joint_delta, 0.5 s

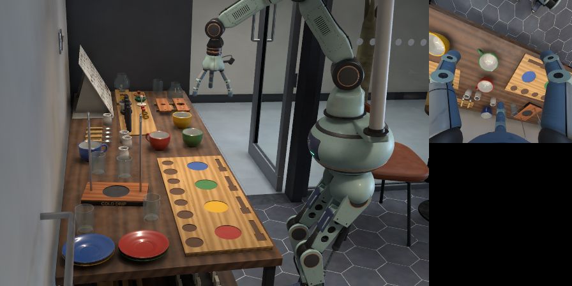R joints 12 25 96 2 53 -103, 494 -107 251, 0 0 -100, 0 100 0, 142, tips 0 -82 147, 71 41 147, -71 41 147. Torso joints 304. Base. Camera 663 1922 834, -9 -92 -37, -100 7 5

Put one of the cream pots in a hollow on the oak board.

R501502496500502499500 B526462500
